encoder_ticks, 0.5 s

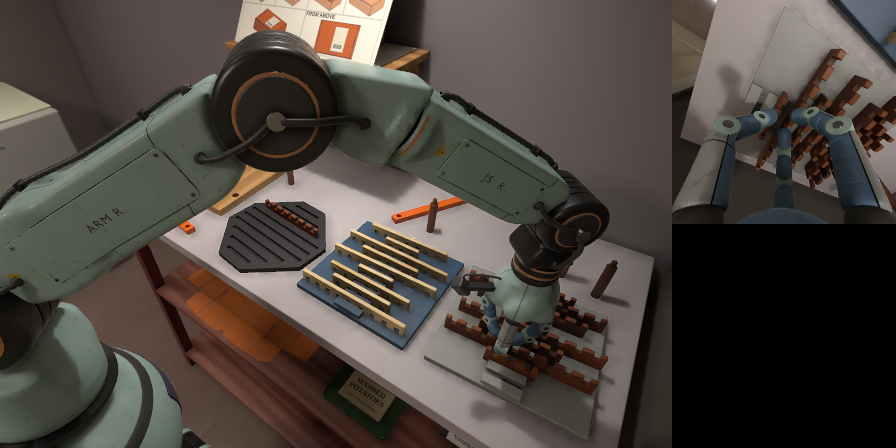R joints 45 50 68 6 59 -52, 431 -449 922, -1 1 -100, 100 6 0, 18, tips 0 -17 147, 15 9 146, -15 9 146. Torso joints 292. Camera -14 -469 1455, 61 48 -63, 60 -80 -3
2565,2615,2819,2117,2715,1461,18,0,-17,147,15,9,146,-15,9,146,292

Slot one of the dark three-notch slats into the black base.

2581,2641,2778,2116,2725,1442,18,0,-17,147,15,9,146,-14,9,146,292
